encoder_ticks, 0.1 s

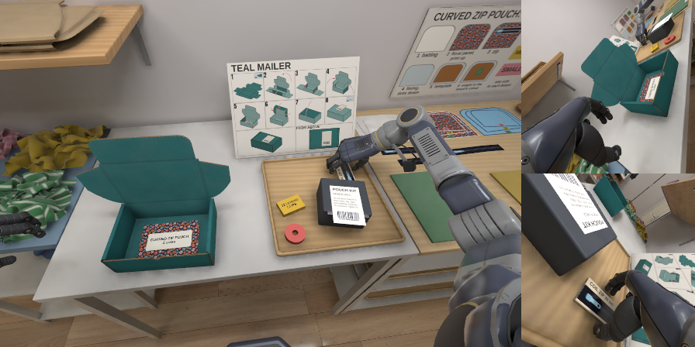R joints 47 66 -63 42 95 -82 -106, 596 -336 842, 26 1 -97, 4 100 2, 61, tips 14 8 125, 23 85 125, 6 83 125, -10 40 66, -22 39 60. L joints 73 32 -9 102 75 -115 -64, 362 420 976, 37 -9 -93, -68 65 -33, 48, tips 15 -15 124, 24 -78 126, 7 -78 125, -10 -41 66, -21 -39 59. Torso joints 553. Base. Head -7 49. Camera 110 -9 1411, 66 -8 -75, -12 -99 0
2578,2795,1330,2525,3128,1120,839,61,14,8,125,23,85,125,6,83,125,-10,40,66,-22,39,60,2881,2417,1949,3213,2898,737,1316,48,15,-15,124,24,-78,126,7,-78,125,-10,-41,66,-21,-39,59,553,0,0,2048,1970,2601

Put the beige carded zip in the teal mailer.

2576,2795,1330,2522,3128,1121,837,44,15,12,125,24,79,125,6,78,125,-10,40,67,-21,39,60,2881,2418,1949,3213,2898,737,1317,48,15,-15,125,24,-78,126,7,-77,125,-10,-41,66,-21,-39,59,552,0,0,2048,1971,2601
